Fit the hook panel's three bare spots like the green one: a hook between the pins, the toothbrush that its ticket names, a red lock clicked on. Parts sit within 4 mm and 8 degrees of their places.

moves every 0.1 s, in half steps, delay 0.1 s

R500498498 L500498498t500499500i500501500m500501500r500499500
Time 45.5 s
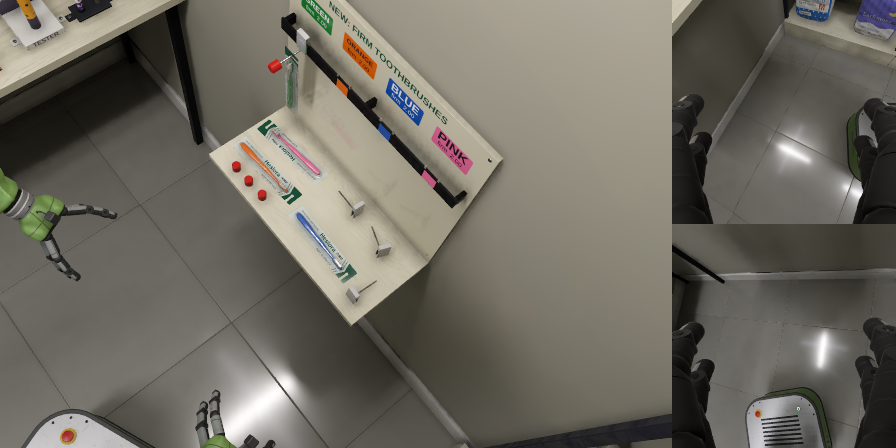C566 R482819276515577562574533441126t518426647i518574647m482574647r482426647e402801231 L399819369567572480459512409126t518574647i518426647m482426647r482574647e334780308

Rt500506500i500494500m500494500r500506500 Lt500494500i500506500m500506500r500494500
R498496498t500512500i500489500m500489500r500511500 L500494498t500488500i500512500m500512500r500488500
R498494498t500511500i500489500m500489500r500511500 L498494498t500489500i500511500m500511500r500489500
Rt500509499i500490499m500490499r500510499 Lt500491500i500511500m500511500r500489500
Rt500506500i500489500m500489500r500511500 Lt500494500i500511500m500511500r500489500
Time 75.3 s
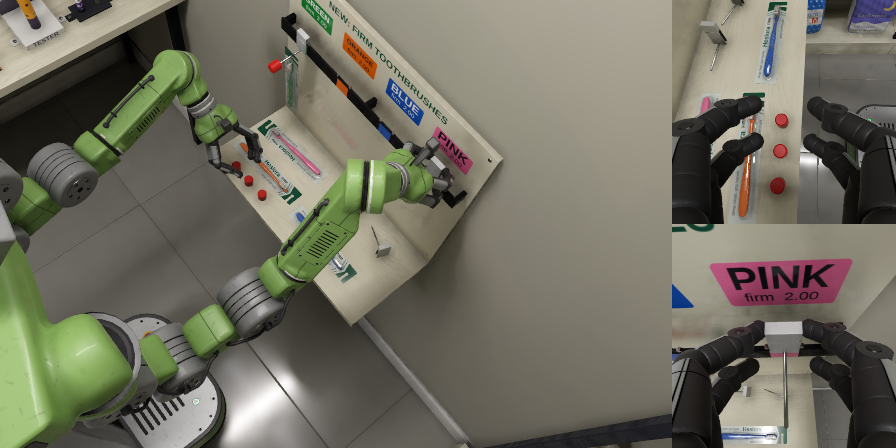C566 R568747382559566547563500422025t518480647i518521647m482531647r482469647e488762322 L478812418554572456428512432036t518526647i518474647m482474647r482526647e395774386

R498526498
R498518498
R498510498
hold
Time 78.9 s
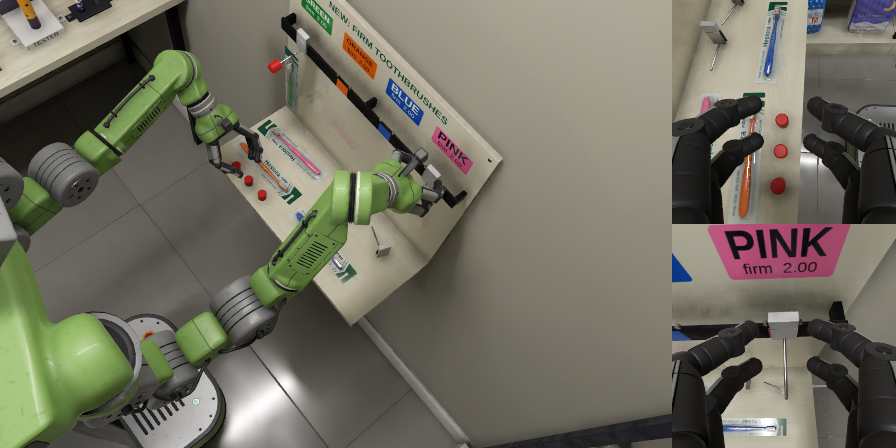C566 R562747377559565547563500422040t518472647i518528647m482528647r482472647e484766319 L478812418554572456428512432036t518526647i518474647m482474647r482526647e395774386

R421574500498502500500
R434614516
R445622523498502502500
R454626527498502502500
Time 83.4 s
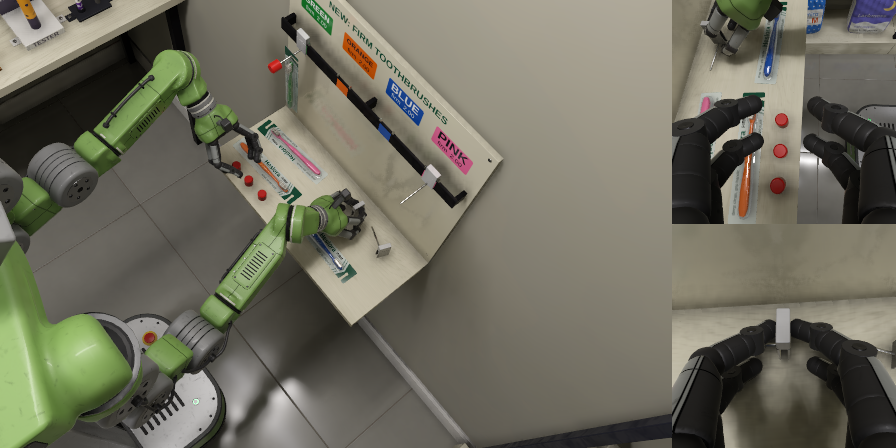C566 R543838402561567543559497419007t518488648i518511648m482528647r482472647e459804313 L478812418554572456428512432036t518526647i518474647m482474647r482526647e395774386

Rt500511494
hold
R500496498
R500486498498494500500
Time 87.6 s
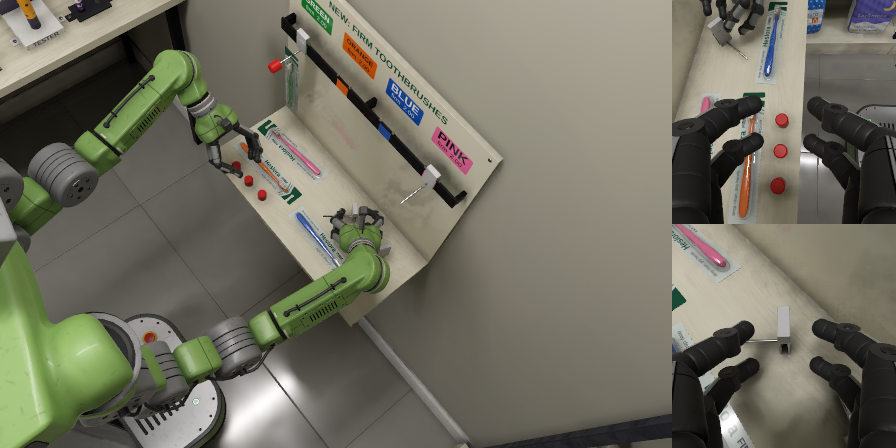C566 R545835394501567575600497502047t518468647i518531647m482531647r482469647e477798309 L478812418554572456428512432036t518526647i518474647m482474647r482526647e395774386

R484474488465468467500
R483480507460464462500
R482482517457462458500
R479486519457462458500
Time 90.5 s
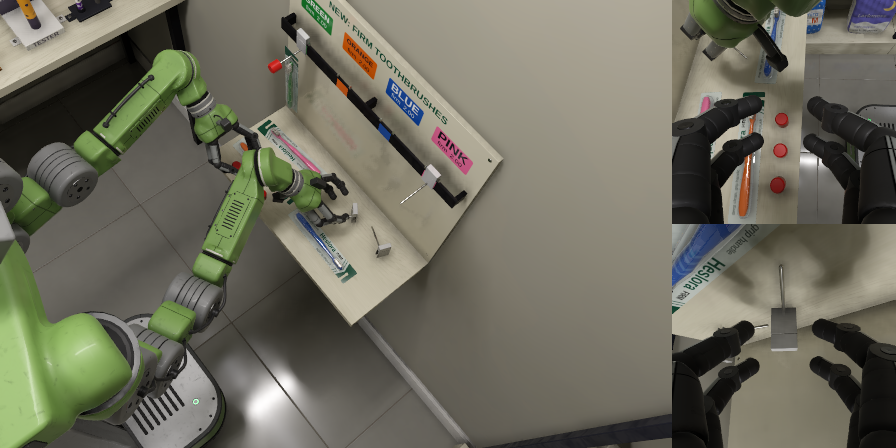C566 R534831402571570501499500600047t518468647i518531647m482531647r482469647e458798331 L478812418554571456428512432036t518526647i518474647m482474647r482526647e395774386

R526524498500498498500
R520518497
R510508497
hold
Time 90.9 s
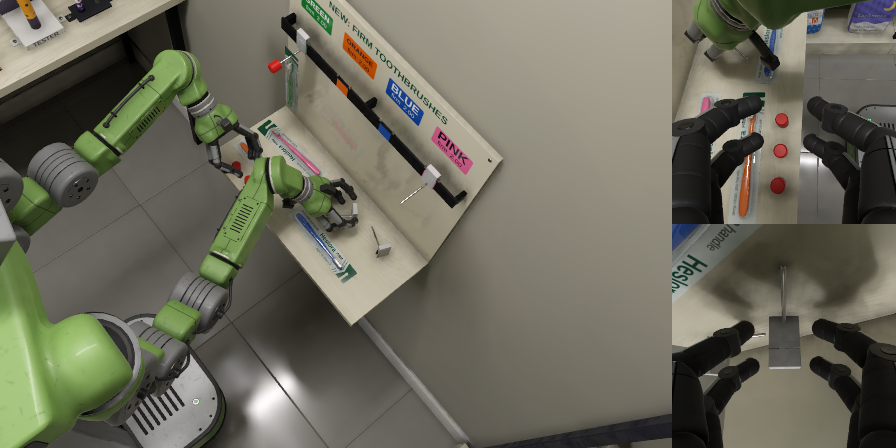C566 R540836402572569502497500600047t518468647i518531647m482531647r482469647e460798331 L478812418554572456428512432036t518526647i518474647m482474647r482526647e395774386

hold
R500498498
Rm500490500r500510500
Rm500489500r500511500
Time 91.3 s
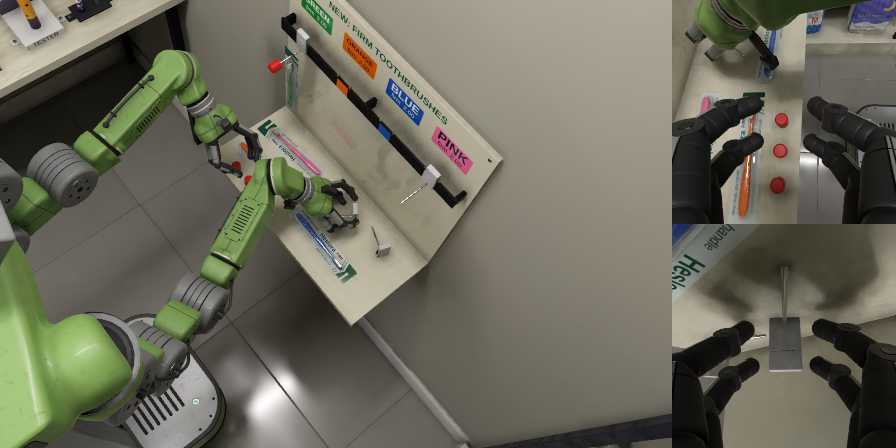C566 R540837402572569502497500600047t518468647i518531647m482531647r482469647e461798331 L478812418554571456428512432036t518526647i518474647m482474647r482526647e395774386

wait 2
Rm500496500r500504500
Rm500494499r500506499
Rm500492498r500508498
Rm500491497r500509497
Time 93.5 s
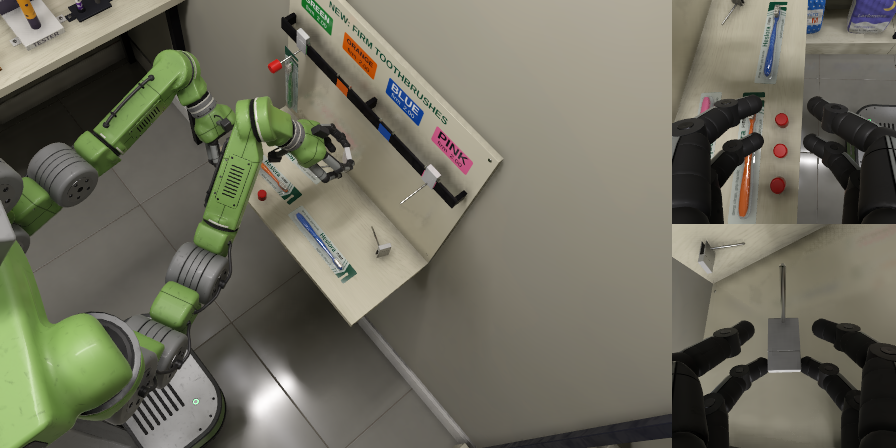C566 R530782410568572515478500598047t518468647i518531647m482521647r482479647e462779342 L478812418554571456428512432036t518526647i518474647m482474647r482526647e395774386

R471376533500472502500
R473380536500470502500
R480384540500466502500
R486394543502464502500
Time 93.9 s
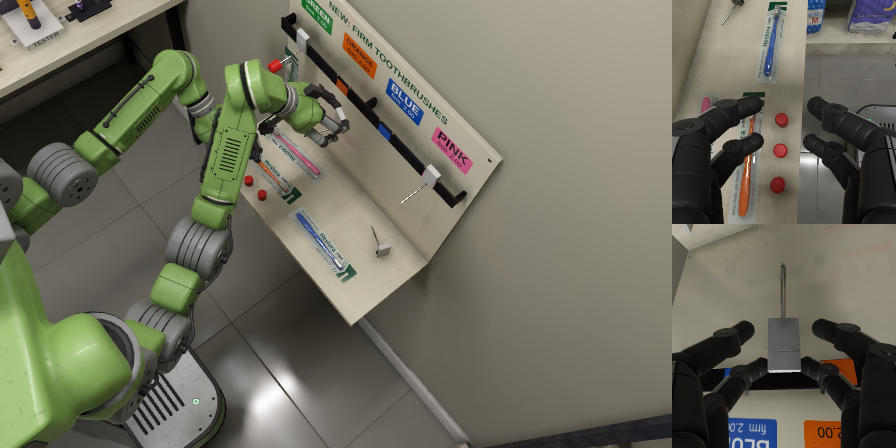C566 R524758418562574527460501592047t518468647i518531647m482521647r482479647e463764348 L478812418554571456428512432036t518526647i518474647m482474647r482526647e395774386

R500418542502466500500
R513446543502470500500
R524478535502480500500
R526502524502488500500
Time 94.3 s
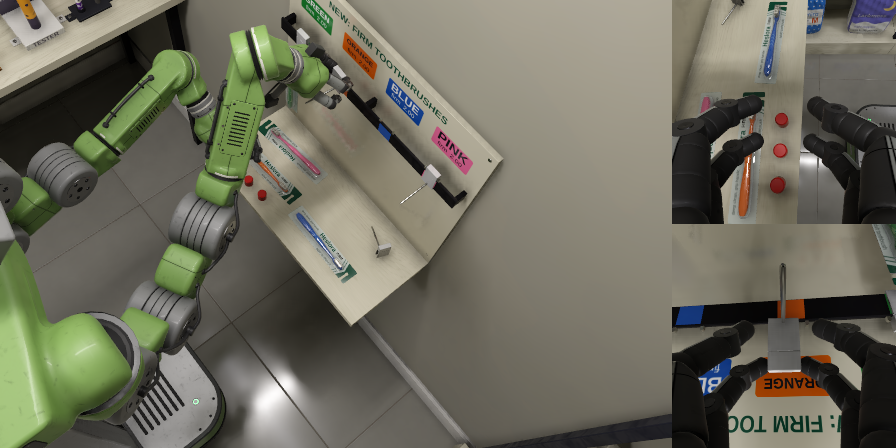C566 R523741428554574541440500580047t518468647i518531647m482521647r482479647e467749353 L478812418554571456428512432036t518526647i518474647m482474647r482526647e395774386

R518510511
hold
hold
R497498496502500500500
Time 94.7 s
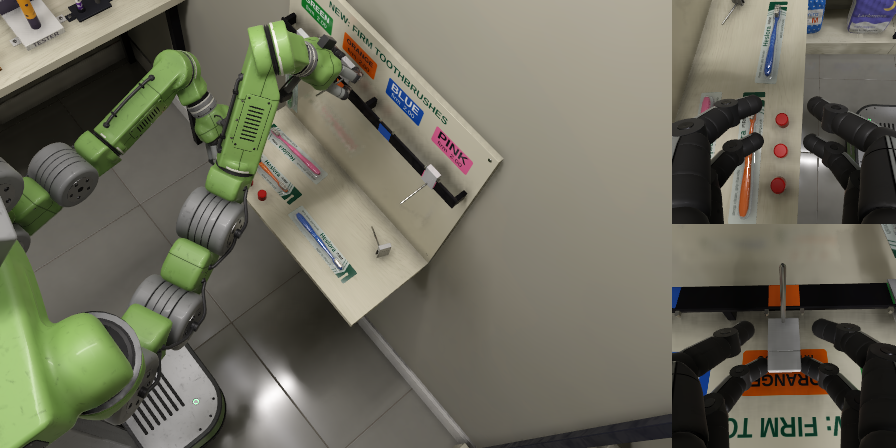C566 R527741432552574544435500576047t518468647i518531647m482521647r482479647e470748353 L478812418554571456428512432036t518526647i518474647m482474647r482526647e395774386

hold
hold
R500500498497500505500
R498502498495502507500
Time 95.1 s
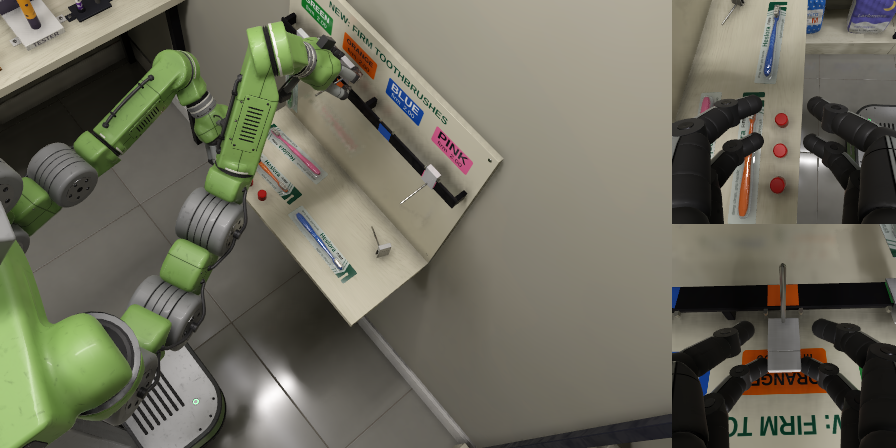C566 R526741432552573544435500576047t518468647i518531647m482521647r482479647e470748353 L478812418554571456428512432036t518526647i518474647m482474647r482526647e395774386

R498506498495502507500
R497516496
R499520496500500500500
R499526496
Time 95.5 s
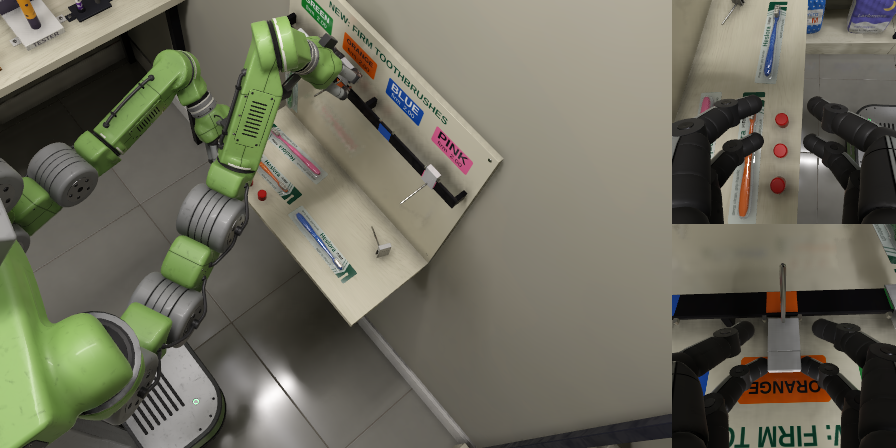C566 R526743432549577541436499577047t518468647i518531647m482521647r482479647e470746354 L478812418554571456428512432036t518526647i518474647m482474647r482526647e395774386

R499530496
R499530496
R499526496
R499520496
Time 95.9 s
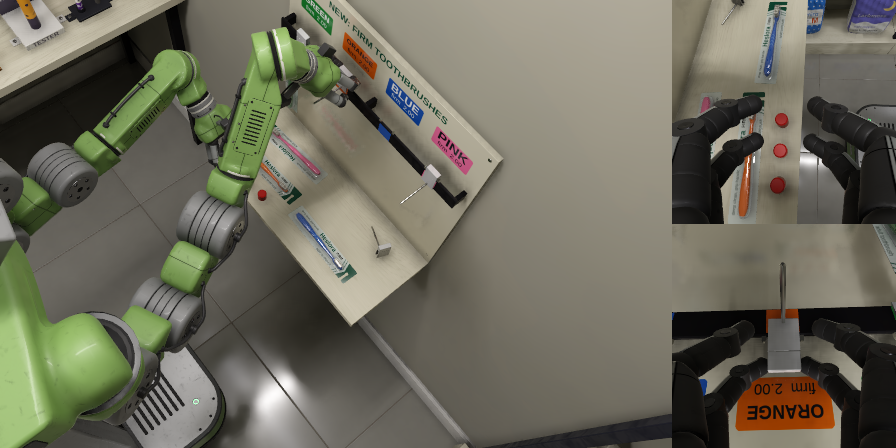C566 R526749432549576542436499577047t518468647i518531647m482521647r482479647e470751353 L478812418554571456428512432036t518526647i518474647m482474647r482526647e395774386

hold
hold
hold
hold
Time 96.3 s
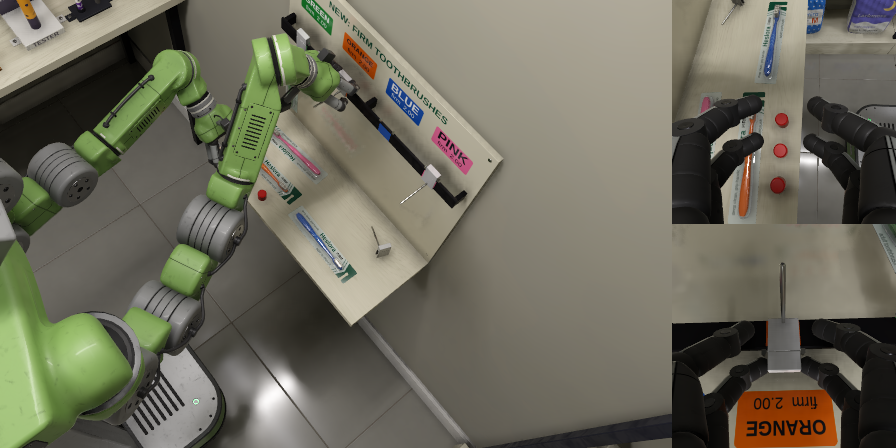C566 R526752432549576542436500577047t518468647i518531647m482521647r482479647e469753352 L478812418554571456428512432036t518526647i518474647m482474647r482526647e395774386

hold
R499498494
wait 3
Rt500504500i500497500m500511500r500489500
Rm500514500r500486500
Ri500497500m500514499r500486499
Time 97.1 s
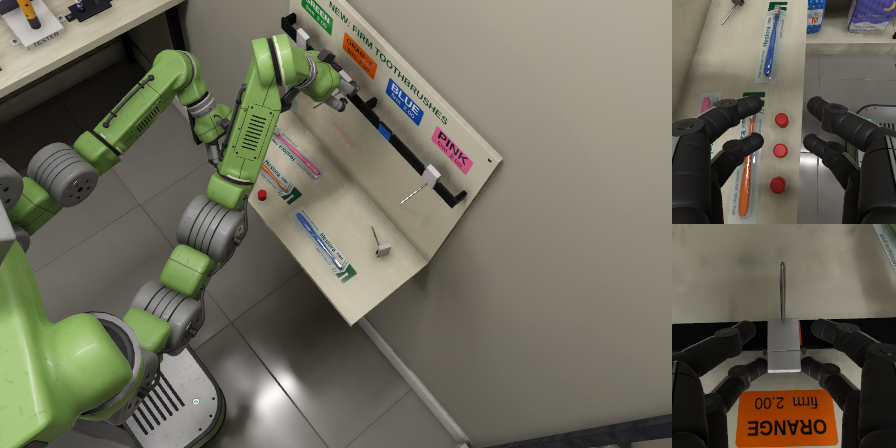C566 R526752432549576541436500577045t518469647i518531647m482522647r482478647e470753352 L478812418554571456428512432036t518526647i518474647m482474647r482526647e395774386

Rm500505500r500495500
Rm500497500r500503500
Rm500495500r500506500
Rm500495500r500505500
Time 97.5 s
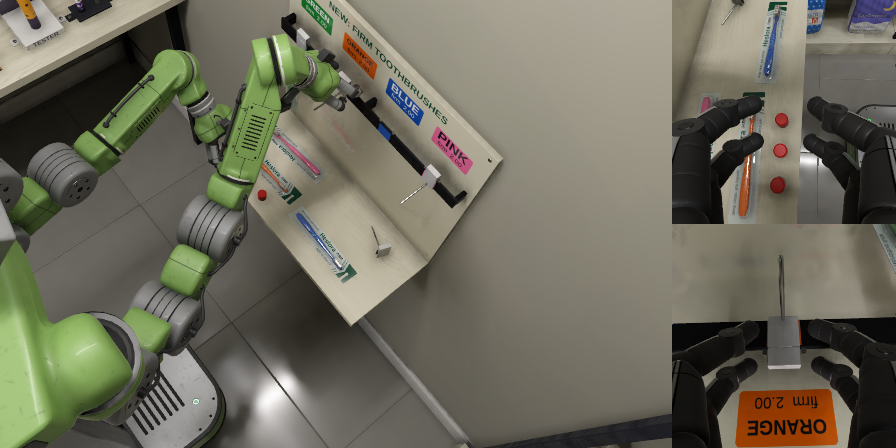C566 R526752432549576542436500577039t518472647i518528647m482531647r482468647e470753352 L478812418554571456428512432036t518526647i518474647m482474647r482526647e395774386

hold
hold
hold
R485478484
R471456472502502502500
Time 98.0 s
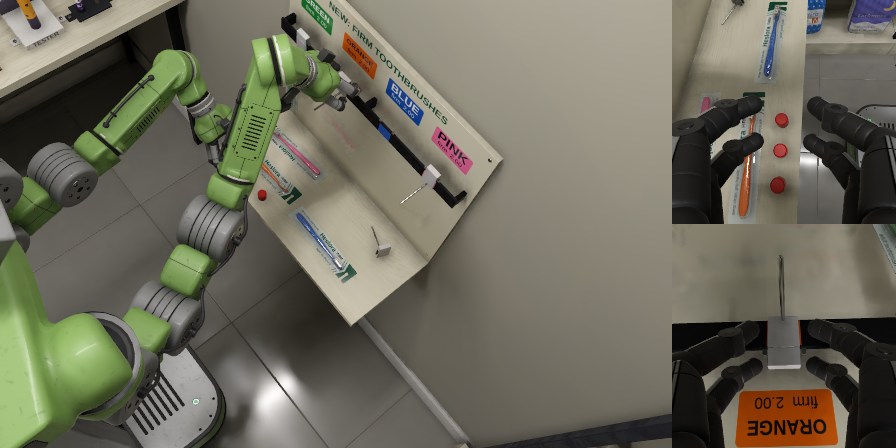C566 R526752432549576542436500577039t518472647i518528647m482528647r482472646e469753352 L478812418554571456428512432036t518526647i518474647m482474647r482526647e395774386

R464442465507512505500
R466446463512524510500
R478464463521536515500
R493486467527548520500
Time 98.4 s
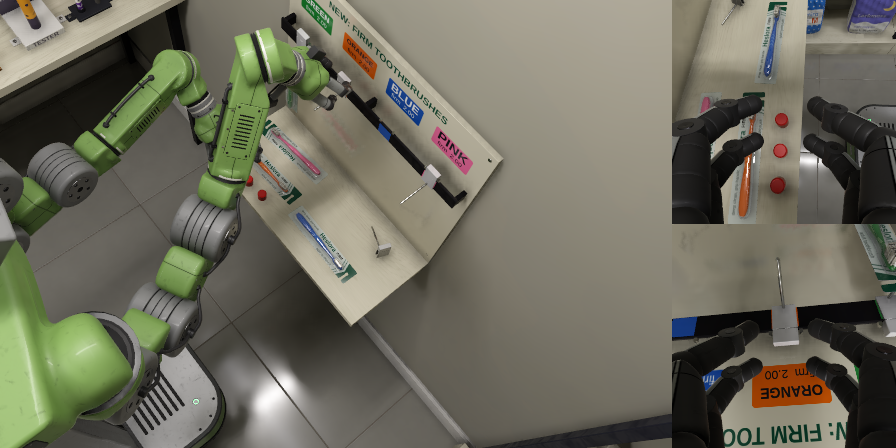C566 R520742426550576541443494582039t518472647i518528647m482528647r482472646e467750351 L478812418554571456428512432036t518526647i518474647m482474647r482526647e395774386

R507508469530554522500
R513520468532554521500
R517532463534554521500
R518538461534556521500
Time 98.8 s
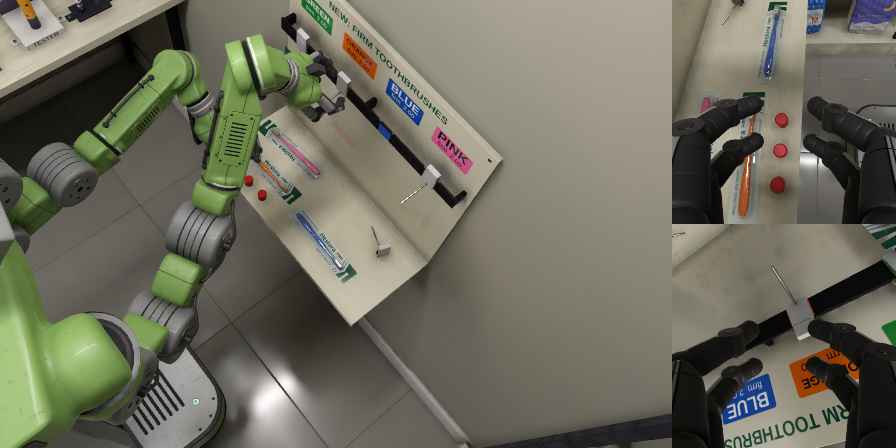C566 R520742421553575539472473592039t518472647i518528647m482528647r482472646e465752348 L478812418554571456428512432036t518526647i518474647m482474647r482526647e395774386

R520544460536556521500
R520548460536554521500
R522554458535554519500
R522560458535554519500
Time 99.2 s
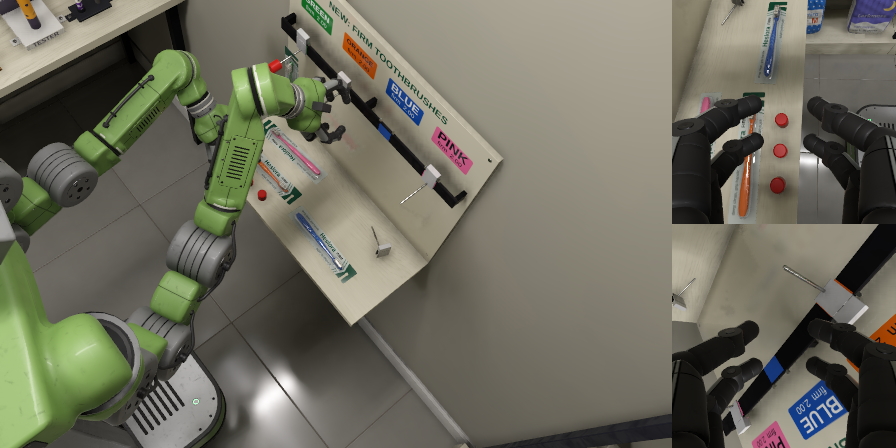C566 R524750414557574536513449585039t518472647i518528647m482528647r482472646e465760342 L478812418554571456428512432036t518526647i518474647m482474647r482526647e395774386

R522566456537554519500
R522568456537554519500
R522570456537554517500
R521572454537552517500
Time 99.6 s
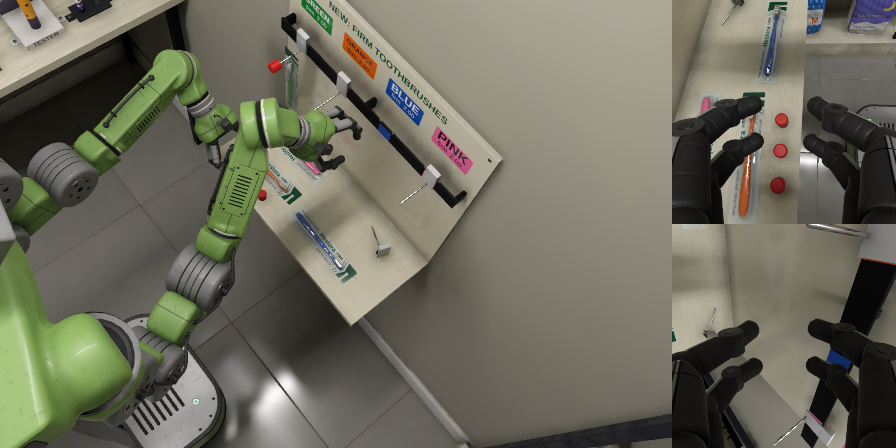C566 R529765404560573533552433553039t518472647i518528647m482528647r482472646e464771334 L478812418554571456428512432036t518526647i518474647m482474647r482526647e395774386

R519576455539552516500
R521578454539552514500
R519580455539552514500
R519580455539550514500
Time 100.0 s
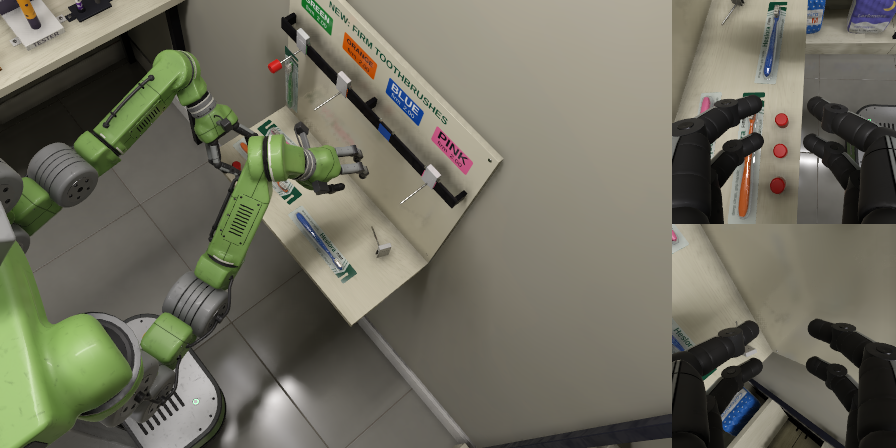C566 R534780396563572529572432510039t518472647i518528647m482528647r482472646e462782325 L478812418554571456428512432036t518526647i518474647m482474647r482526647e395774386

R519582455541550514500
R517582455540550512500
R517584455540550512500
R518582459540548512500
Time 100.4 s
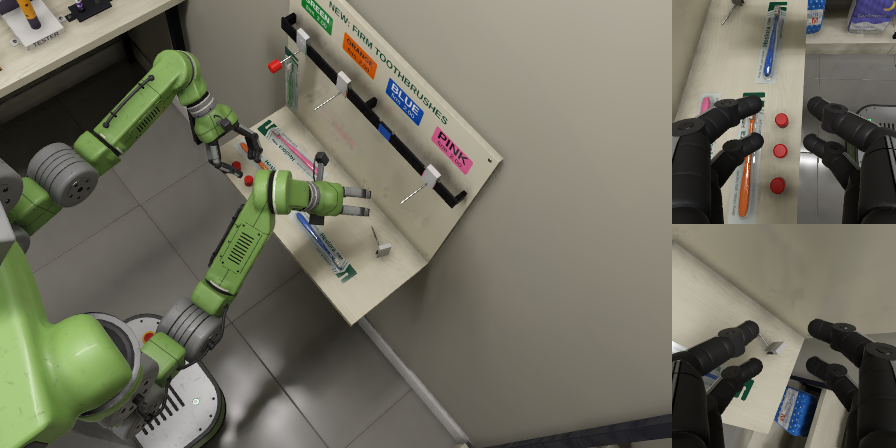C566 R538797386566570526574443465039t518472647i518528647m482528647r482472646e458792315 L478812418554571456428512432036t518526647i518474647m482474647r482526647e395774386

R518584459542548512500
R519584463542548510500
R521580464540548510500
R520574471540546510500
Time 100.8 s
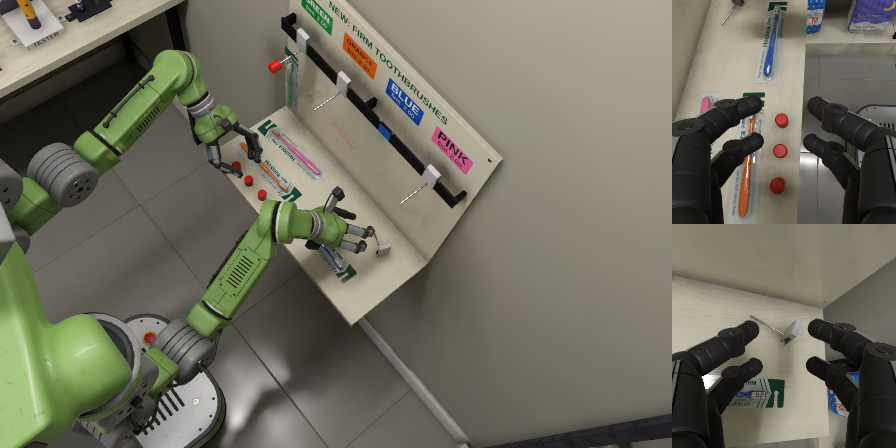C566 R542814378569569524560465428039t518472647i518528647m482528647r482472646e455799307 L478812418554572456428512432036t518526647i518474647m482474647r482526647e395774386

R521560479538540508500
R520548487531534505500
R519534495523526503500
R516524500516518502500
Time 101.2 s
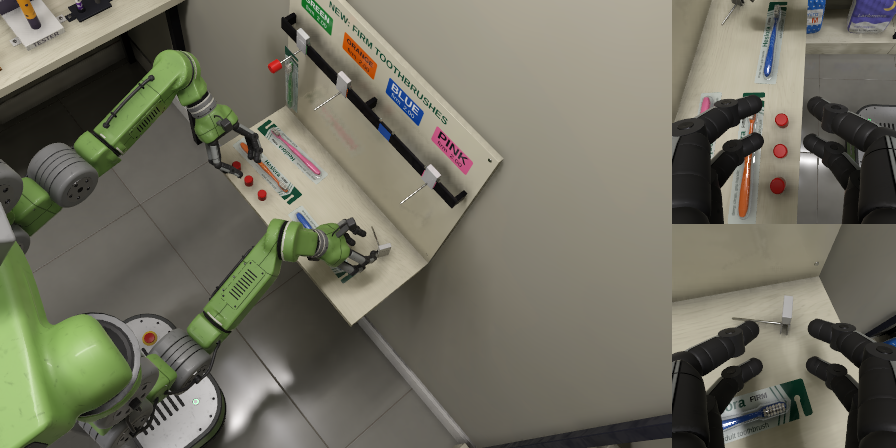C566 R547827374571568521539487409039t518472647i518528647m482528647r482472646e453803304 L478812418554572456428512432036t518526647i518474647m482474647r482526647e395774386

R510512500
R502504500502502502500
hold
R498496498
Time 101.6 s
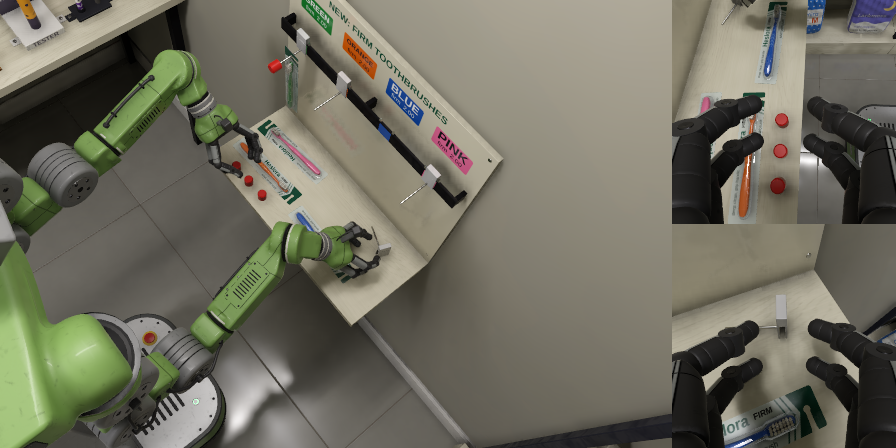C566 R550831374572567520529497404039t518472647i518528647m482528647r482472646e454803304 L478812418554572456428512432036t518526647i518474647m482474647r482526647e395774386

R502500498
R517514504500498500500
R534528511502496500500
R538534512
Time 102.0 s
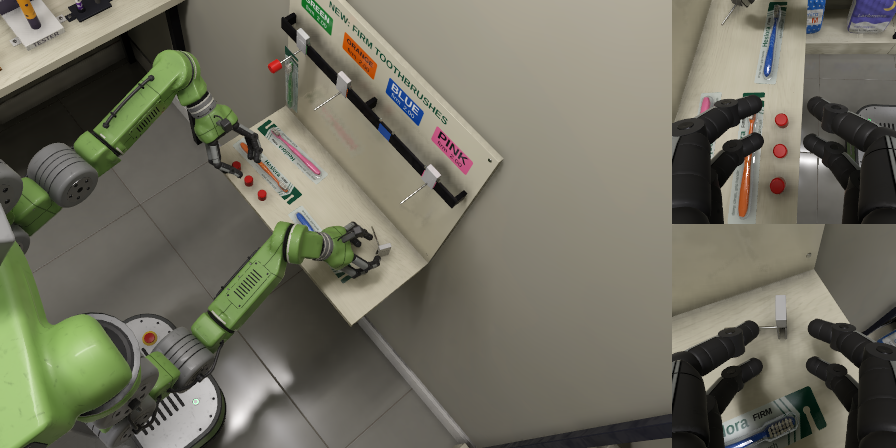C566 R551832374572567520530497405039t518472647i518528647m482528647r482472646e455803305 L478812418554572456428512432036t518526647i518474647m482474647r482526647e395774386

R534530509
R519518503
R504504499500500500500
hold
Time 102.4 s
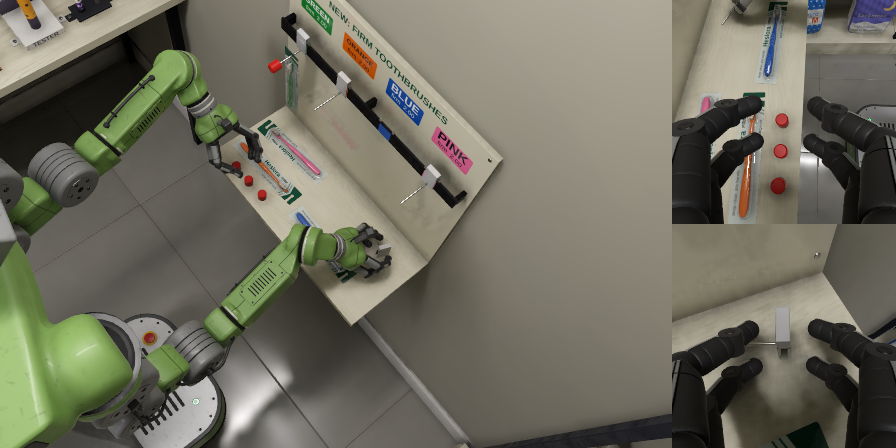C566 R558839377571567521531498405039t518472647i518528647m482528647r482472646e459803308 L478812418554572456428512432036t518526647i518474647m482474647r482526647e395774386

R498496498
Rt500509500i500492500
Rt500518500i500488501
Ri500488501
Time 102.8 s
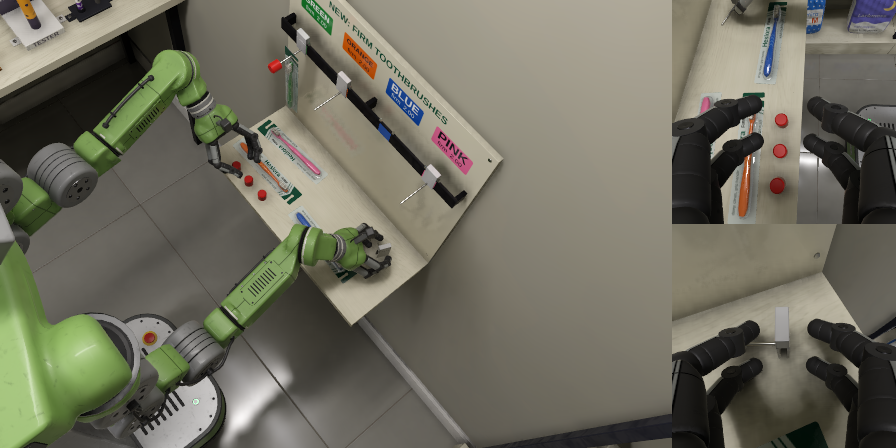C566 R558838377571567521531498405035t518475647i518526647m482528647r482472646e459803308 L478812418554572456428512432036t518526647i518474647m482474647r482526647e395774386

Ri500488499
hold
Ri500493499
Rt500503499i500491498
